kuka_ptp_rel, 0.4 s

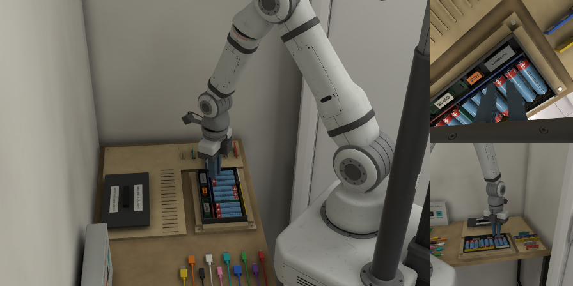R joints 1 32 125 1 23 -11, 483 -4 57, 0 0 -100, 17 -98 0, 13. Torso joints 526. Base. Camera -361 1096 1102, 50 -65 -56, -79 -61 0

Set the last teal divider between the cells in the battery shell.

PTP_REL {A1 5.55, A2 8.17, A3 -18.05, A4 0.00, A5 9.96, A6 24.85}
